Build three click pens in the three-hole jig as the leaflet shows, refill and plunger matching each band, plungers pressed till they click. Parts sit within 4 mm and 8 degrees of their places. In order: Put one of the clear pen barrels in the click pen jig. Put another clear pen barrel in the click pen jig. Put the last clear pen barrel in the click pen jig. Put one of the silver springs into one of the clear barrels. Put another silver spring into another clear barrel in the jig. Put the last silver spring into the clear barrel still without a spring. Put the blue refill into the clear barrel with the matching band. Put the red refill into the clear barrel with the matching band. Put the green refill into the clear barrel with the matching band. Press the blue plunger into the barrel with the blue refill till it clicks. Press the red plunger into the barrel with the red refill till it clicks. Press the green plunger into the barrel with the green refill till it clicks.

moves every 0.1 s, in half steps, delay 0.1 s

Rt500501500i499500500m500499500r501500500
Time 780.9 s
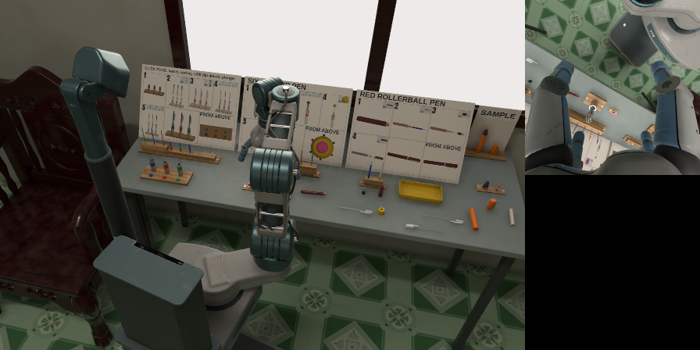C543 R503727507500600500409500542161t500407658i593500658m500593658r407500658e506671439

R513502492500508500500t500512500i488500500m500488500r512500500
R535504481500518500500e483504478
R565508467500532500500t500511500i489500500m500489500r511500500e466510469
R589512457500544500500t500510499i490500499m500490499r510500499e449514471
R603512448500552500500t500511500i489500500m500489500r511500500e433516487
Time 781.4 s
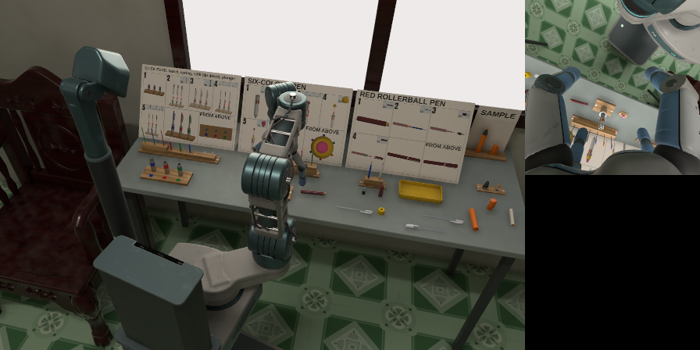C543 R513729502499600500418499558143t500420658i581500658m500581658r419500658e502672435

R605510445498554499500t500511500i489500500m500489500r511500500e423516512
R601508447500554497500t500512500i489500500m500489500r511500500e436512528
R595502445500552497500t500511500i489500500m500489500r511500500e468504531
R599496440500552497500t500511500i489500500m500489500r511500500e500494527
R605502442500554497500t500512500i489500500m500489500r511500500
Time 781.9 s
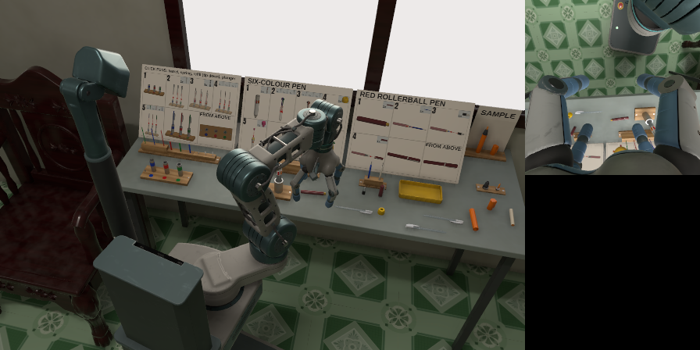C543 R541734488499600500455499589109t500437658i565500658m500565658r435500658e490674438

R609510447500556497500t500512500i489500500m500489500r511500500
R609514447500556497500t500512500i489500500m500488500r512500500
R610516445500556497500t500512500i488500500m500488500r512500500
R610516445500556497500t500512500i488500500m500488500r512500500
R610516445500556497500t500513500i487500500m500487500r513500500
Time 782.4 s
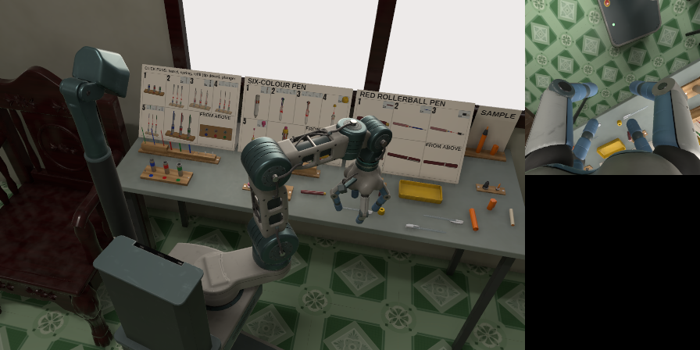C543 R570737473499600501505499600075t500455658i549500658m500549658r451500658e502671444

R610516445498556499500t500513500i487500500m500487500r513500500
R611516446498556499500t500513500i487500500m500487500r513500500
R611516446500554497500t500508500i487500500m500487500r513500500
R610516445500554497500t500506499i487500499m500488499r512500499
R610516445500556497500t500505499i493500498m500493498r507500498
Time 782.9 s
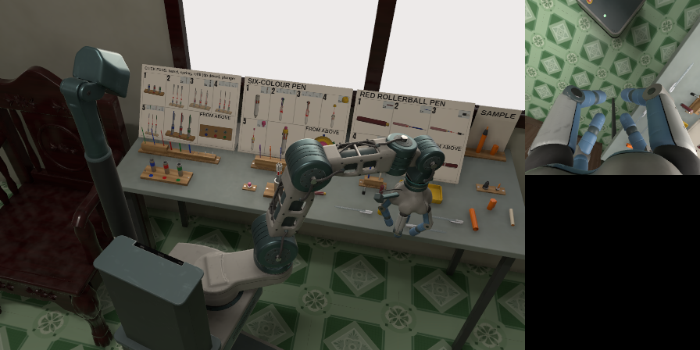C543 R599741459499600500553500585039t500473658i531500658m500531658r469500658e526674447

R610518445500556497500t500514494i483500492m500483492r517500492
R607520446500554497500t500504498i493500497m500493497r507500497
R599524450500550497500t500508496i485500494m500485494r515500494
R589528457500544497500t500497502i503500502m500503502r497500502
R566530468500534497500t500504499i496500498m500496498r504500498
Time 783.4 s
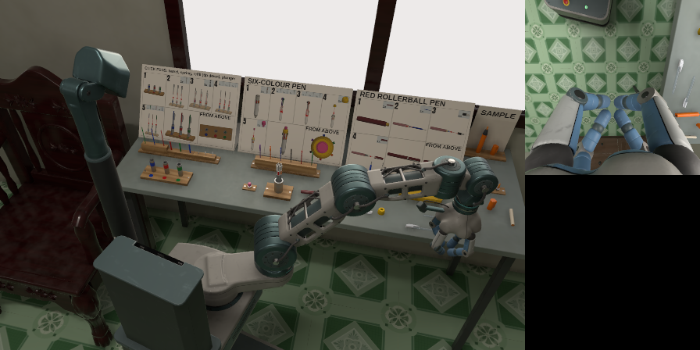C543 R624745445499600500585501553016t500482654i517500653m500517653r483500653e554689443

R540528482500520497500t500493504i510500505m500510505r490500505
R520518492
R507508500501502498500
hold
hold
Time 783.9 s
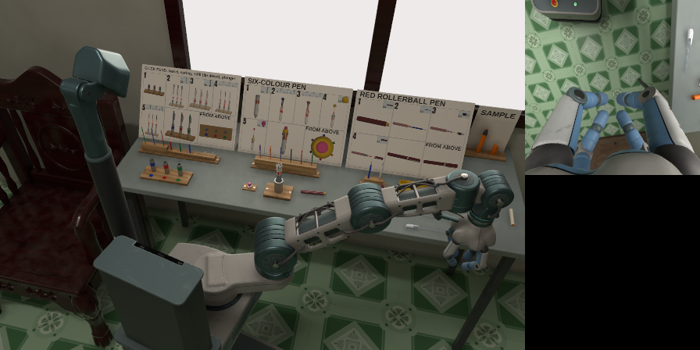C543 R634751441500600501593500537028t500477657i523500657m500523657r477500657e564702440

R500498500498500499500
R500494500
R500482500e500484503
R500466500e500466503
R500454500e503460500
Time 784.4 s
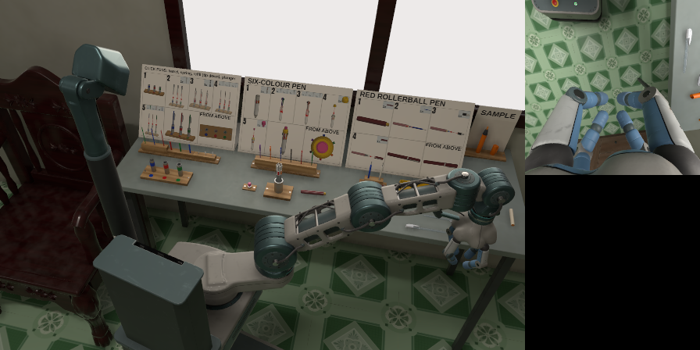C543 R634748441500600500593500537028t500477658i524500657m500524657r476500657e564700440

R500450500e505466496
R502456501e503466500
R500460500e502462501
R500460500e500460500
R500460500e500458500
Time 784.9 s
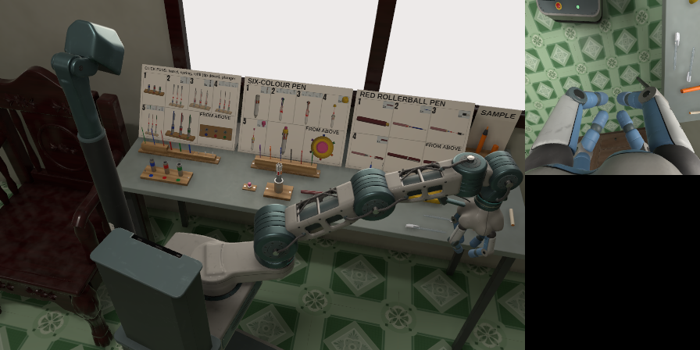C543 R634736441500600500593500538028t500477658i524500657m500524657r476500657e564690440

R500468500e496452502
R500482500e496464502
hold
hold
hold
